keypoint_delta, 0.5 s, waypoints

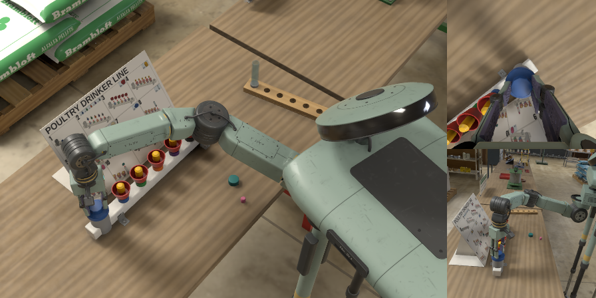R -358 1395 874, 0 100 0, -98 0 -21, 37. Base. Camera 1528, 0 79 61, 100 0 0

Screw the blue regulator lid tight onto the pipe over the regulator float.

R500500499474500451526500548 B500500500
